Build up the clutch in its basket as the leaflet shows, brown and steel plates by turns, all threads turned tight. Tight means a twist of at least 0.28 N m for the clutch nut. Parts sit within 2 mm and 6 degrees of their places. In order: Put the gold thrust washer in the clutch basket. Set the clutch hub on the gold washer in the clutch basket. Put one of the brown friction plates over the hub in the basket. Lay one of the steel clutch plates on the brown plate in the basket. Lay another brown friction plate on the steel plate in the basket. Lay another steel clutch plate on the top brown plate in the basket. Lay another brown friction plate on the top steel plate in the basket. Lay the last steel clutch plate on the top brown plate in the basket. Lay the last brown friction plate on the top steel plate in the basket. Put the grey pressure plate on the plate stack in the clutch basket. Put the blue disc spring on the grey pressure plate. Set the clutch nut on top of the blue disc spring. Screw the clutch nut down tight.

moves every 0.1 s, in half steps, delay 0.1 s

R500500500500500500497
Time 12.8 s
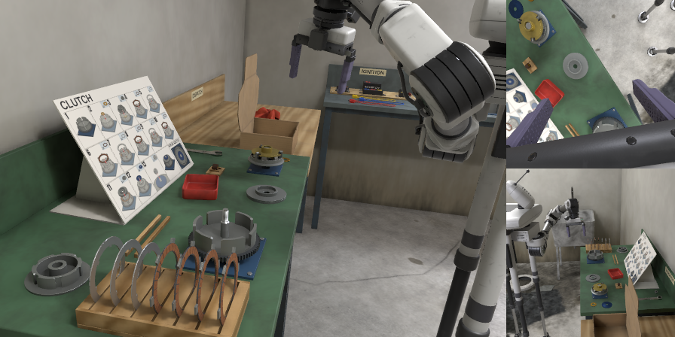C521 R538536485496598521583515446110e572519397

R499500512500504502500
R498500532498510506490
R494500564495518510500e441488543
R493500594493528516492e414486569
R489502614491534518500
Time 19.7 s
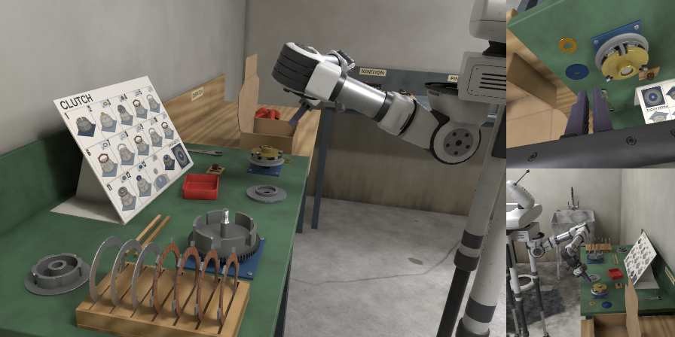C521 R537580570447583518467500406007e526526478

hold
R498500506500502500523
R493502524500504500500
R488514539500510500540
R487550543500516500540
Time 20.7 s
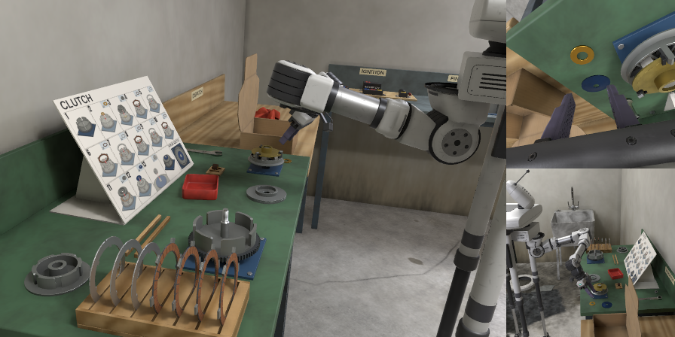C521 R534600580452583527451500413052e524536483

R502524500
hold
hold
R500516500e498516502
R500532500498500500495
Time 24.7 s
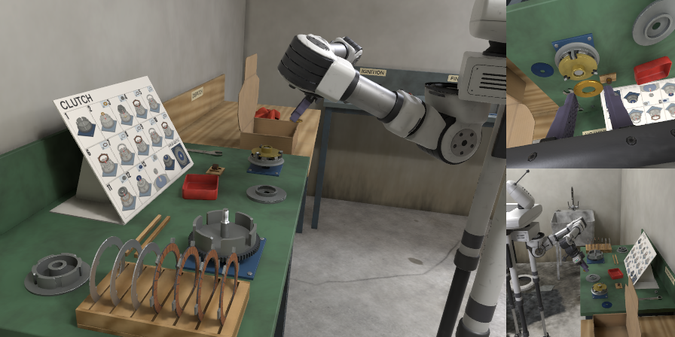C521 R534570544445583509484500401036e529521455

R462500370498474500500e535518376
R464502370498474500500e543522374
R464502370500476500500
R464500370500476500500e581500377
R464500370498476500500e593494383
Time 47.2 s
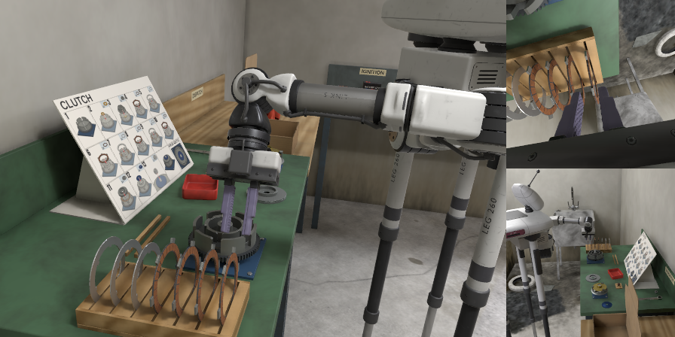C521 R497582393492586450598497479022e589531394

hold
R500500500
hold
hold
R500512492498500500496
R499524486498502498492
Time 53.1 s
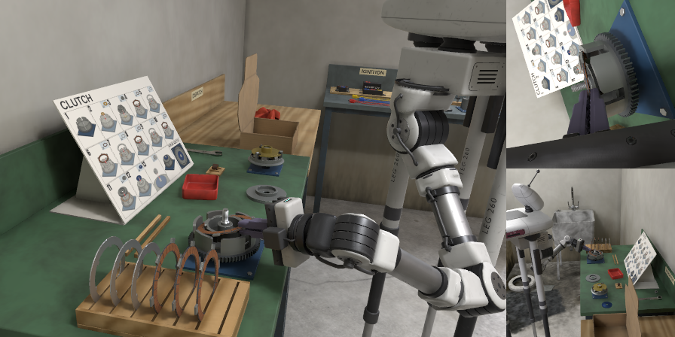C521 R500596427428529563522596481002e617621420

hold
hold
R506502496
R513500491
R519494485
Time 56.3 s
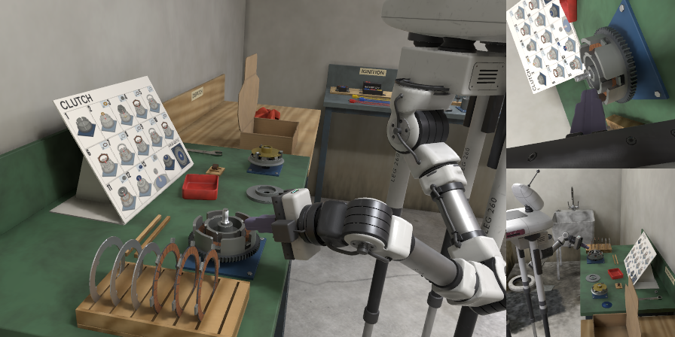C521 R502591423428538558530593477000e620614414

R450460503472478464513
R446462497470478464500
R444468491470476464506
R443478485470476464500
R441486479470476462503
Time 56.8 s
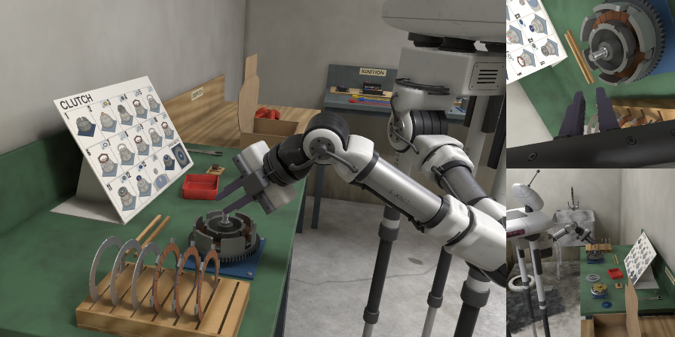C521 R489582422436570531561571464017e608582394

R440496468470476462500
R440500462470476464500
R445504455470478464500
R449504449470478462500
R455504439470476462500
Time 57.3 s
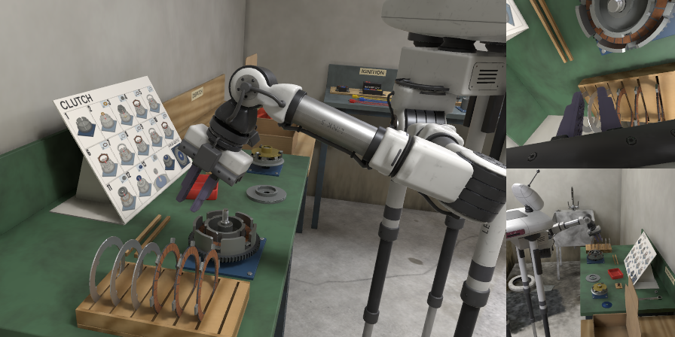C521 R474581414459591498586538465020e583553391

R464504436470476464503
R472502434472478466500
R477504441476482471500
R485512455483488479500
R492522469491494489500
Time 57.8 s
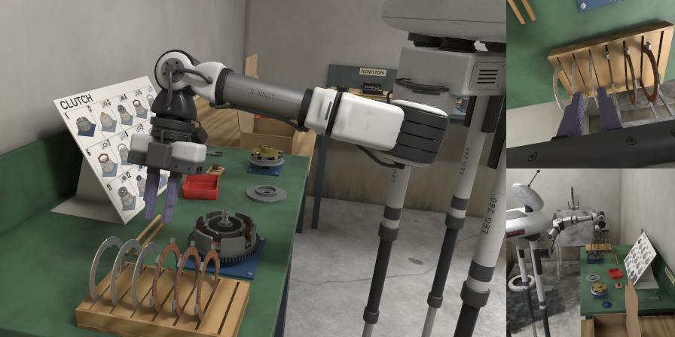C521 R465581399491595470597503478020e560538401

R499518484
hold
R500502500500500500500
hold
hold
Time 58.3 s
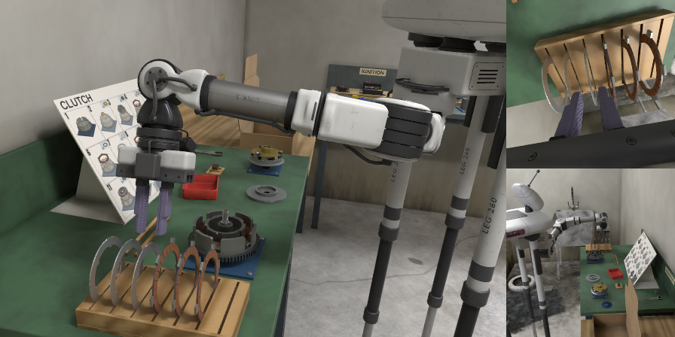C521 R464583395496594466598497481023e557538402

hold
hold
R500512496500500500496
R501526490500502498492
R501532488
R501530490
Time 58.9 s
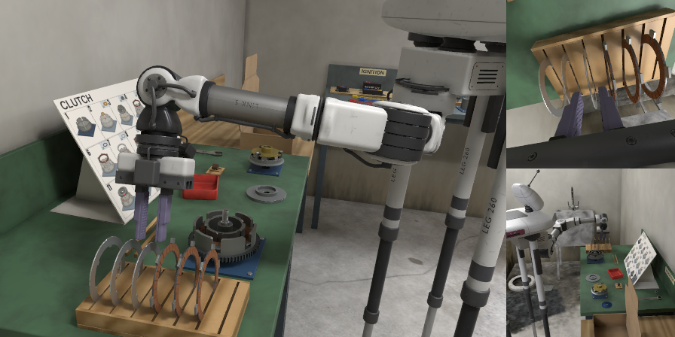C521 R464587394497594466598496480023e557539402

R500518494
hold
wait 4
R500500500498500500485
hold
hold
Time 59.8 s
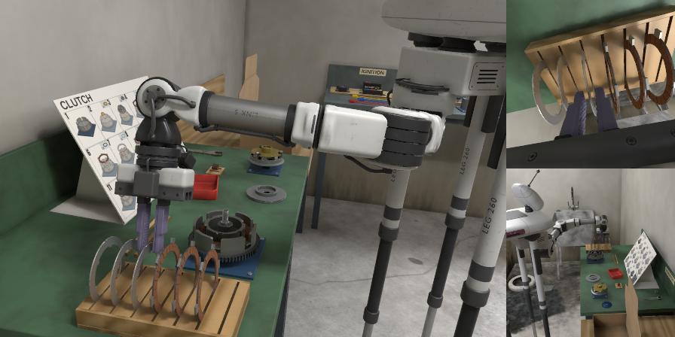C521 R464590392497594466598496480015e557541402

hold
hold
hold
R498488500e496500502
R498466502e496492504
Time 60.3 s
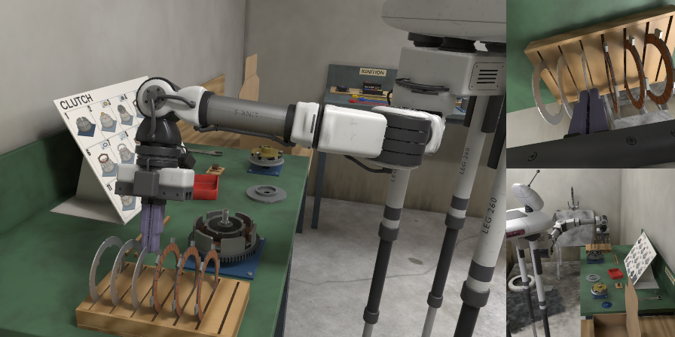C521 R464590393497594465598496480001e557541402

R500442504504502502500
R502424508508506508500
R511426517515512519500
R524446529522516529500
R538470538528520538500
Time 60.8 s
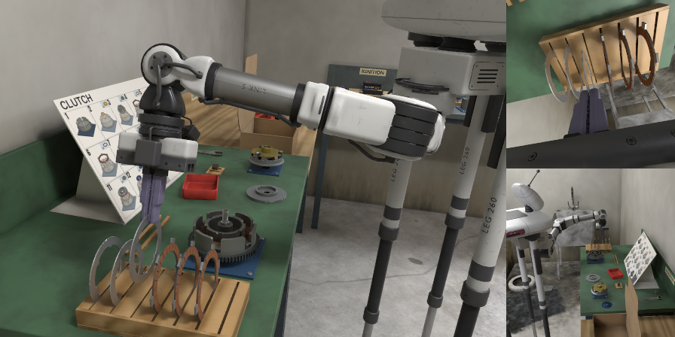C521 R465576394490595471597503476001e560537401

R545488545530522540500
R551496547532524540500
R553498549532524540500
R553496551534522542500
R553494551534522542500
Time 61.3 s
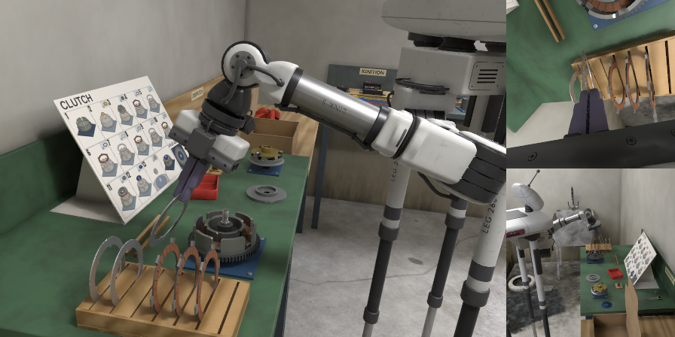C521 R476572405456590500584541464001e587550391

R553496549532524540500
R553502547532524540500
R549510545532524540500
R546520541532522540500
R540530536532522540500
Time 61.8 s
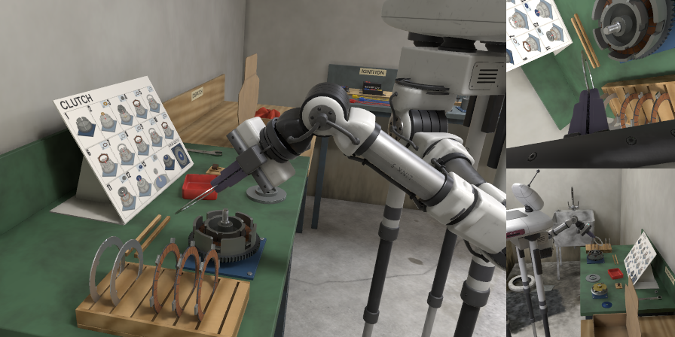C521 R488572416434568530559573466001e608580394

R536540534532524540500
R532544530530522540500
R531544526528520536500
R523542519521516525500
R513542511511510513500
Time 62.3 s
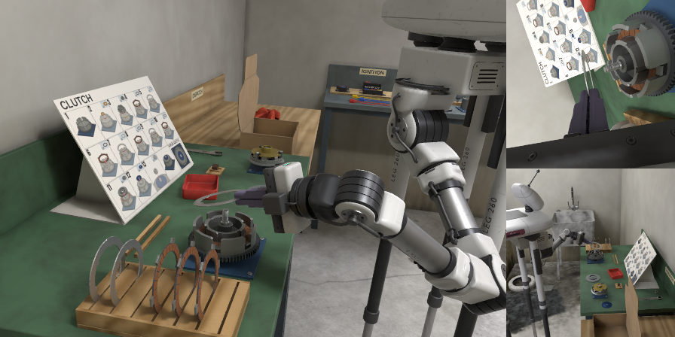C521 R498581426425527560521596483001e615615413

R506536504504504504500
R502520500
hold
hold
hold
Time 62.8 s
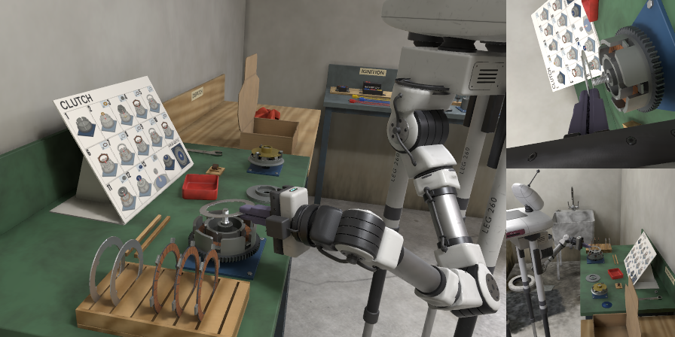C521 R500588427426519565514598487001e615623421

R496512500
R492524500500500498500
R492530500
R496526500
R500524500
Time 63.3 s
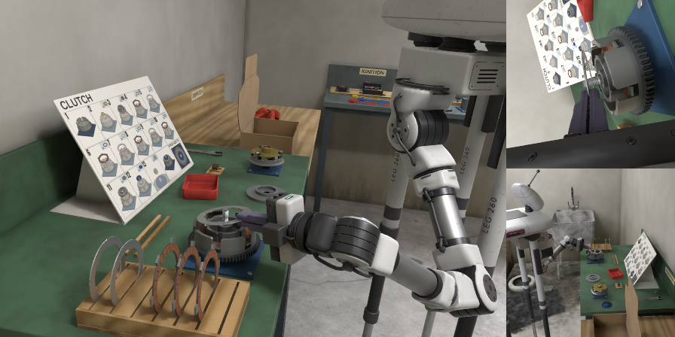C521 R499592427426520565516598487001e615624422

R500520500
R500512500
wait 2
R500500500
hold
R500500500500500500510
R500500500500500500507
hold
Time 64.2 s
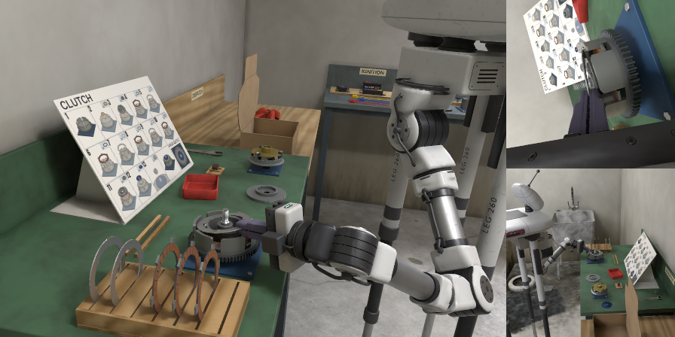C521 R499596427426520565516598487001e615626425

hold
hold
hold
R504498496
R511496491
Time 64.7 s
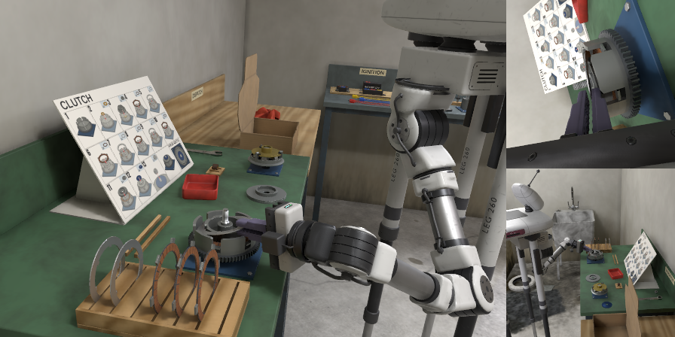C521 R499596427426520565516598487006e615626424

R517496485
R521494483
R521494483
R519494485
R513498489
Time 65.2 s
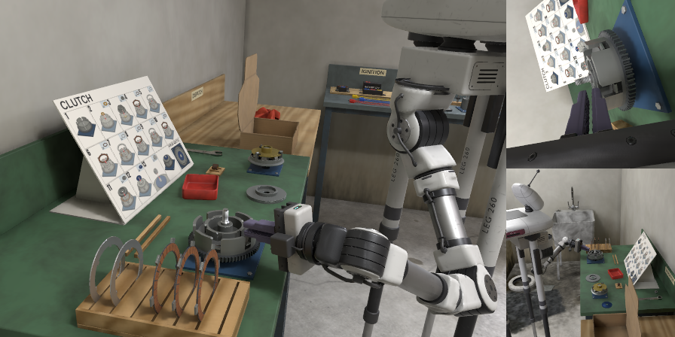C521 R503594424426520564516598487006e617625424

R506498494
R502500498
hold
hold
R498496498496496496503
R494492494490492491504
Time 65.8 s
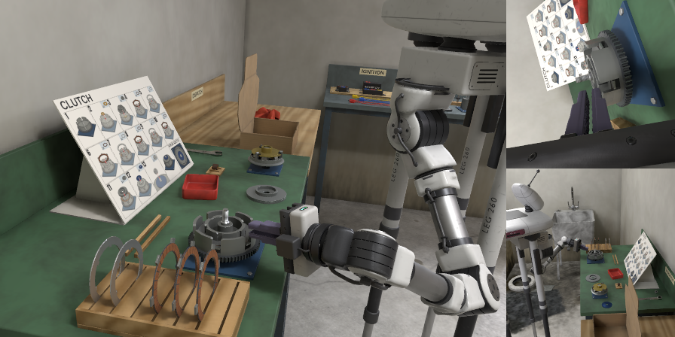C521 R504594422426520565516598487006e618625424

R493484490483488483500
R489480487477484477506
R487476483472478470500
R487474481470476468503
R489470479468474468500
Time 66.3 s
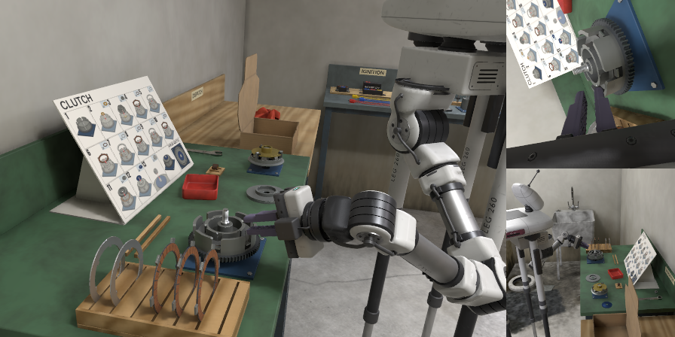C521 R503591420425538554530593477012e620614414

R489472479468476468500
R489474477468476466500
R487476475468476466503
R488480473468476466500
R486486471468476468500
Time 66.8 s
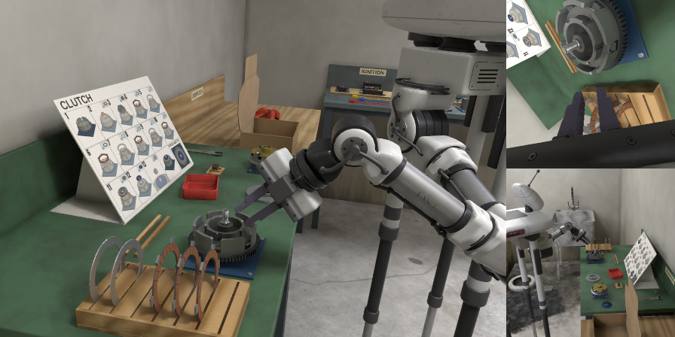C521 R499584414434572519563568462018e618586397

R482494467468474468500
R478500463468474468500
R478502461468476466500
R478502461468476466503
R480502463468476466500
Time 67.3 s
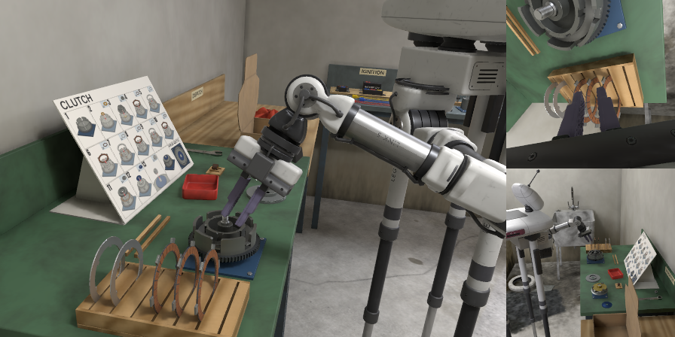C521 R495582405456588483586535463018e603560390

R480500463468476468504
R482498465470478470500e421418517
R484498469473480474500e431422522
R487508475483486483500
R493518480490492491500
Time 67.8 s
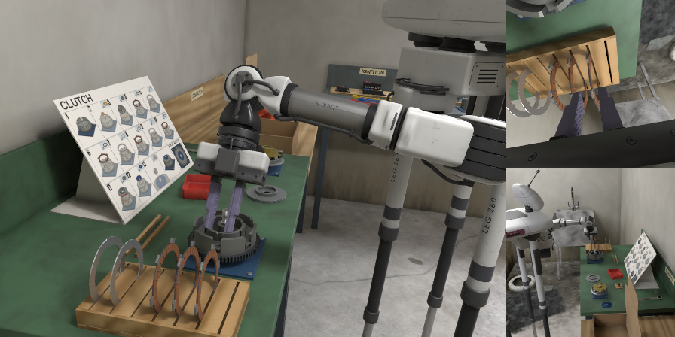C521 R490582396484588455597505475022e584539393

R499516486
hold
hold
hold
hold
R498512494500500498496
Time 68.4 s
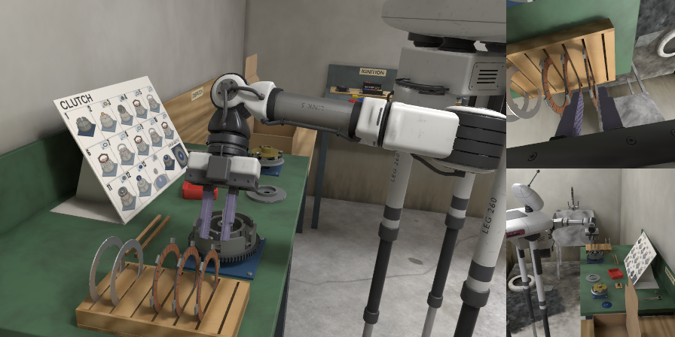C521 R489584393492586449598498480022e581538394

R497522488498502498493
R497528484498502498500
R499526486498502498500
R500516492
hold
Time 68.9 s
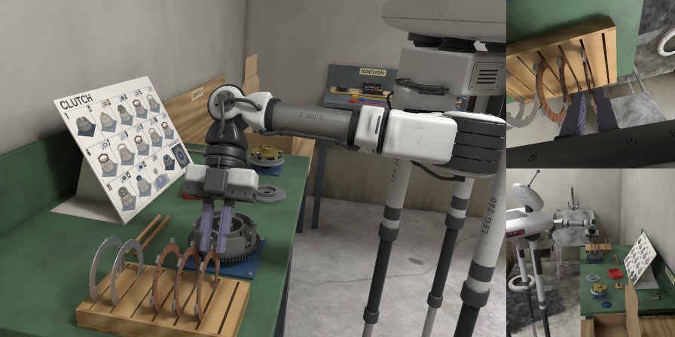C521 R489588390492585448598496479015e581540393

hold
R500500500
hold
hold
R500500500500500500485
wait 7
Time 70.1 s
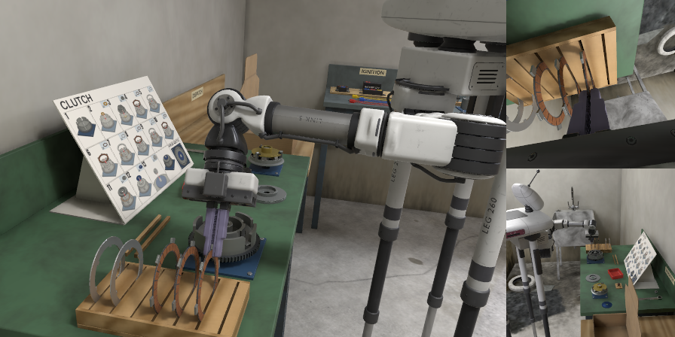C521 R489590390493585448598496479003e581540393

R498488500
R498466500
R500440502504502502500
R506424506508506508500
R515422511517512517500e552492493
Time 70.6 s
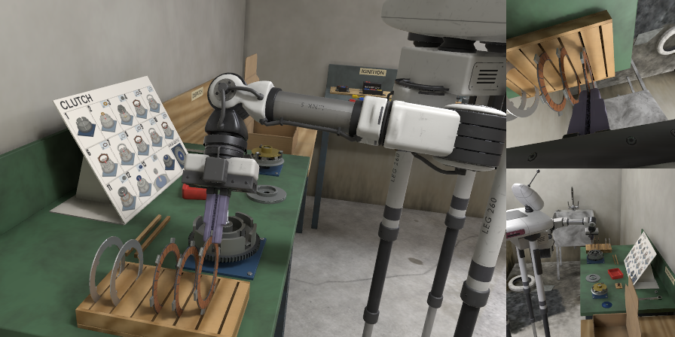C521 R489582390492586450598497478002e581537394

R529432518527520526500e583520485
R537440522532524532500
R539444524534526536500
R538450532536526536500
R535460544536528534500
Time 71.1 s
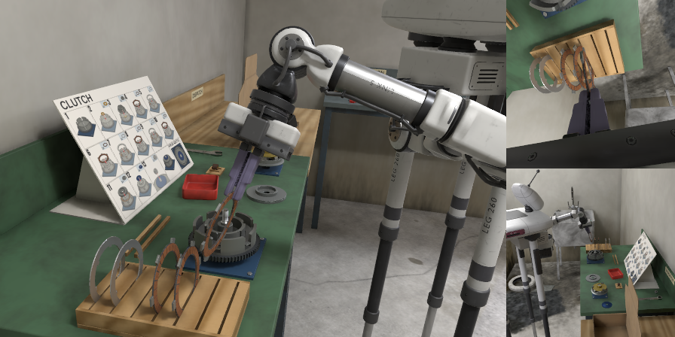C521 R496565395463590476589527464002e600542391

R533476556536528534500
R528492566536526534500
R518512565536526536500
R506530560536528534500
R497544554536528534500
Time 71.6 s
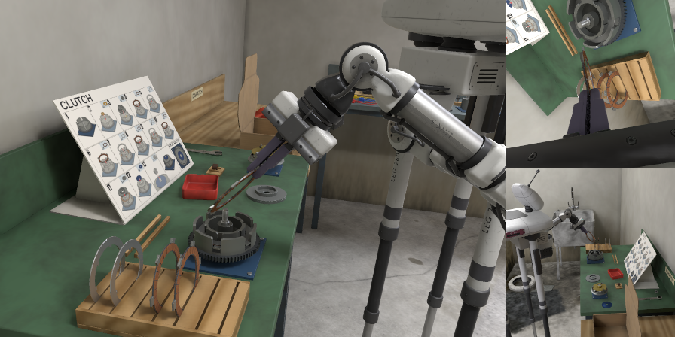C521 R503562410436576514566563460002e616565392

R491554550536526534500
R487558547536526536500
R487560543536526534500
R490556541534526532500
R492550538532524530500
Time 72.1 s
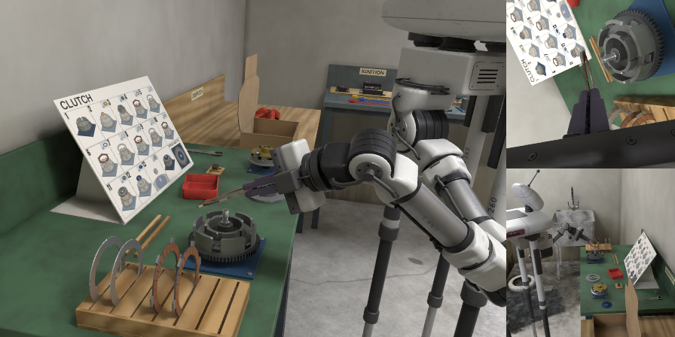C521 R501576422426544550535590473002e617601404

R494546528523518523500
R497546514513510513500
R500538506
R500520502
hold
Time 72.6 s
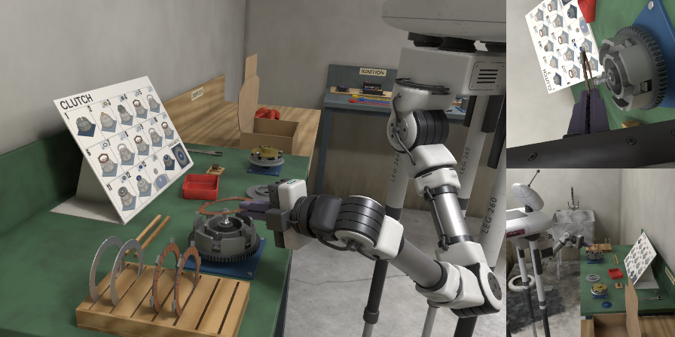C521 R500587427427525564519597484002e614620418

hold
R498514500
R498528500
R498534500
R500530498
R500526498
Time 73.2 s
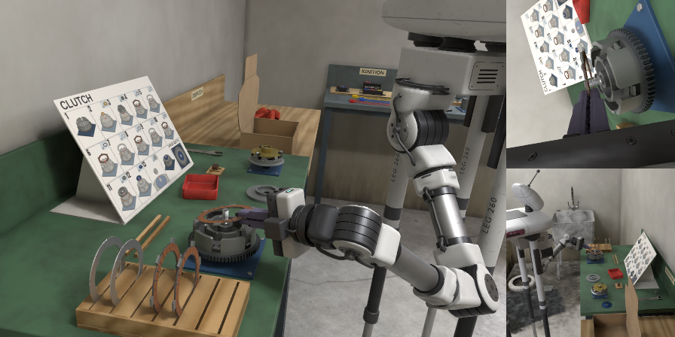C521 R500591427427526563519597483002e614623421

R502522498
R502516498
R502510498496500496500
hold
hold
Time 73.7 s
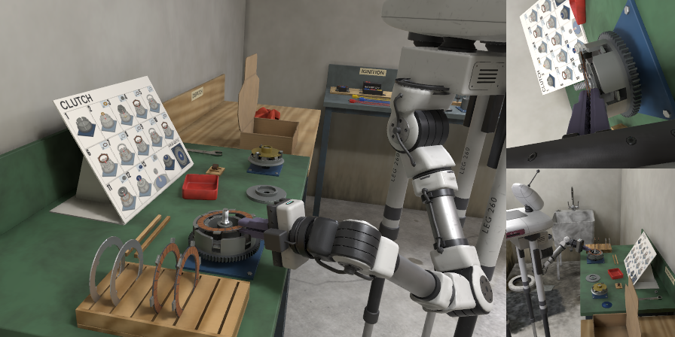C521 R500595427427524564518597485003e615625424

R500488500
R500472500
R500464500
R502464498
R500476500
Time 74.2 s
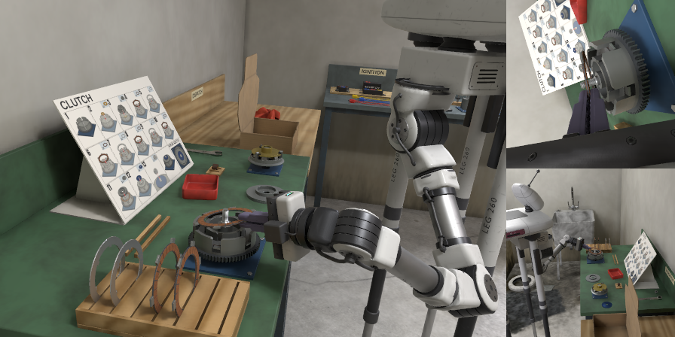C521 R500591427427527563520596483002e615622421

hold
hold
hold
R500512502502500500500
R498524504
R498528502
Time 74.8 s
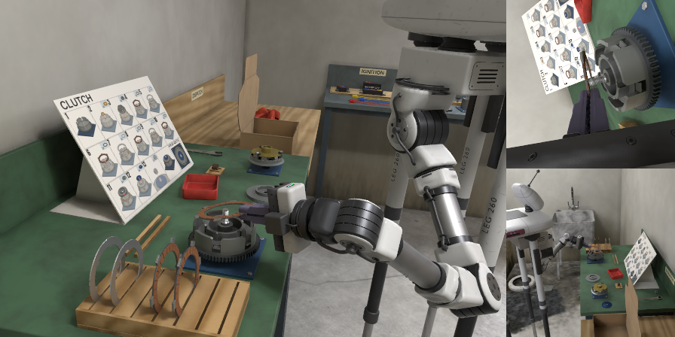C521 R500589427427526563520597483002e614621419

R500526500
R502524498
R502520498
R502512498
hold
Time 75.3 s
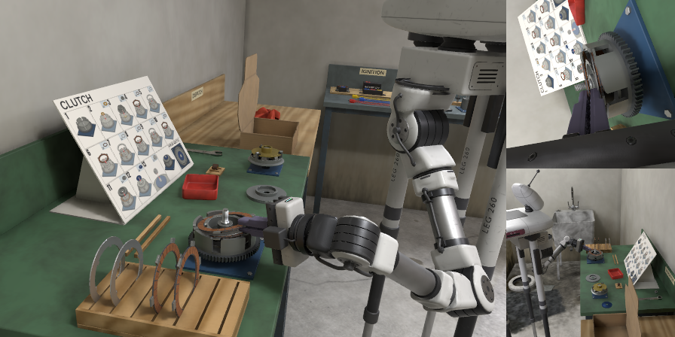C521 R500595427427526564520597484003e614625423

hold
hold
R500500498500500500510
R500500498500500500507
hold
hold
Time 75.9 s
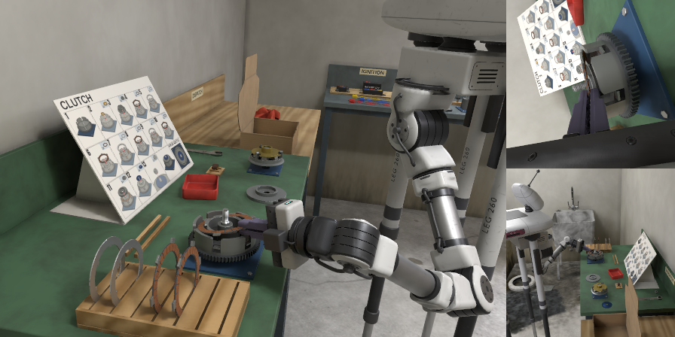C521 R500596427428526564520597484003e614625424

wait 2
R504500496
R513498491
R519494485
R521492481
R521494481
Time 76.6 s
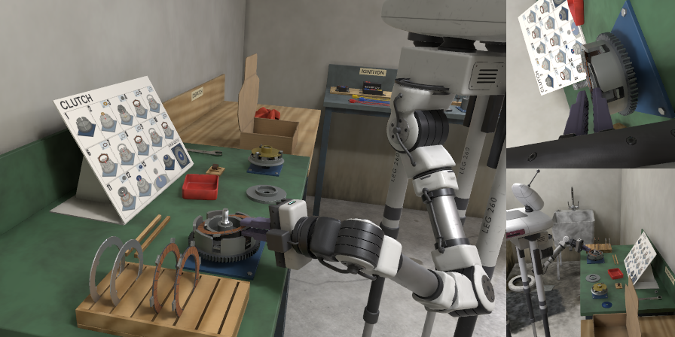C521 R501595426427525564520597484008e615625424

R519494485
R513496489
R506498494
hold
hold
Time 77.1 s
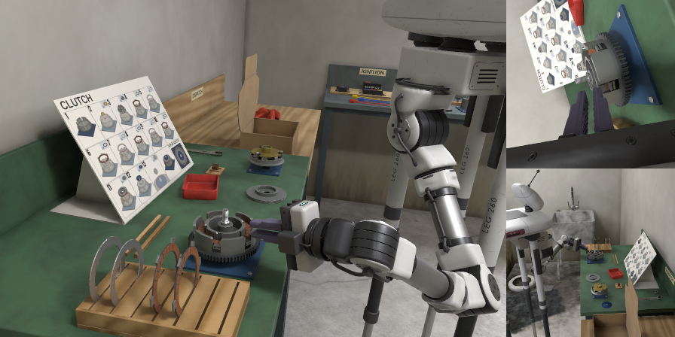C521 R505594422427526564520597484009e617624423

R494492498496496494500
R486484495491494487505
R477470491483488479500
R467460484478484473500
R461452482472480466500
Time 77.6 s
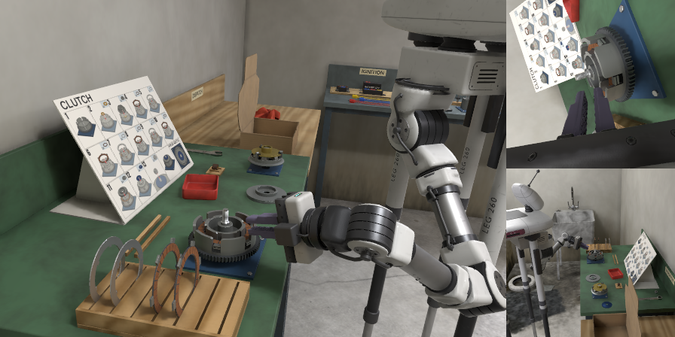C521 R503591421427535559528594479014e617618417

R455454479470478464500
R449460477470476464500
R445470473470476462503
R440484470470476462500
R436494468470476462500
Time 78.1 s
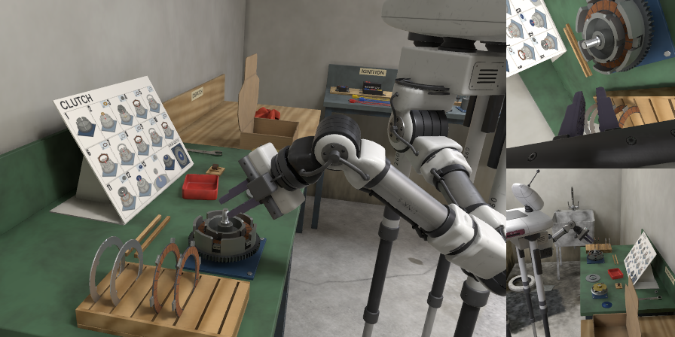C521 R491581416435569532560572465017e608587396

R432502468470478462500
R432504466470478462500
R432506466470476462500
R432506464470476462504
R434506466468478462500
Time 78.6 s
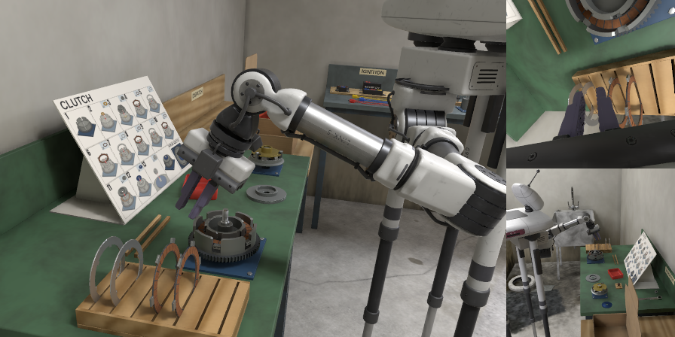C521 R474580407459591499585539465017e584558391

R436506466468478462505
R440504468472478466500
R446504471476480471500
R463514478483488479500
R481522483491494487500
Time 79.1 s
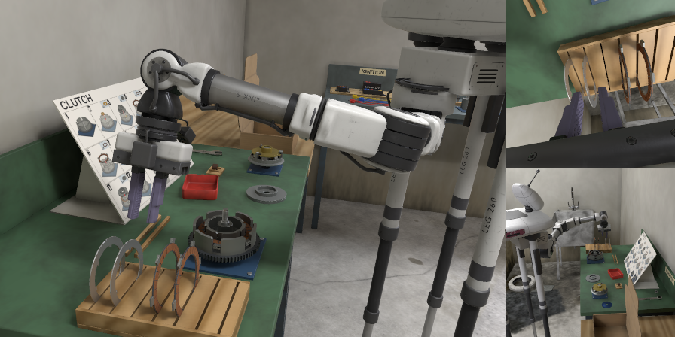C521 R459580399490595470597503478022e554541403

R495520488496498494500
hold
hold
R502502500
hold
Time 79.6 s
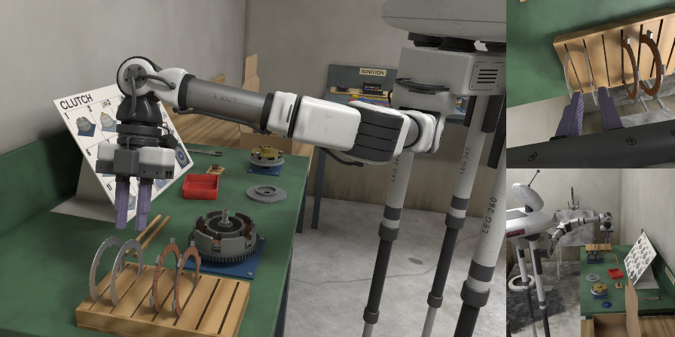C521 R456583397496594466598497480022e548541407

R500510496500500500496
R500522492
R501532488500502500493
R501534488
R501526490
